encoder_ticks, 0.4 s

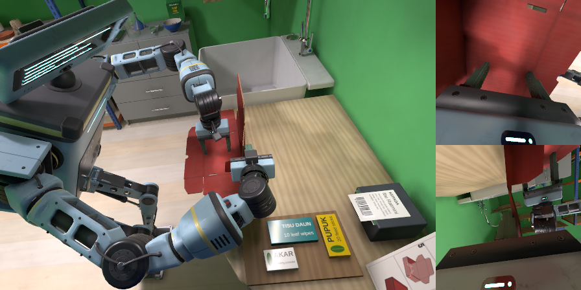R joints 93 33 -48 68 128 -71 108, 633 -118 931, 1 97 -24, -100 1 1, 0. L joints 125 13 -99 87 93 -80 -18, 525 12 815, 1 -1 -100, -100 2 -1, 78. Torso joints 327. Base. Camera 597 -631 1460, -7 72 -69, 99 -3 -14
3103,2420,1507,2823,3503,1241,3282,0,3466,2195,917,3034,3102,1134,1849,78,327,0,0,2048

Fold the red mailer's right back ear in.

3114,2362,1510,2709,3452,1305,3235,0,3458,2195,913,3030,3097,1142,1846,80,327,0,0,2048
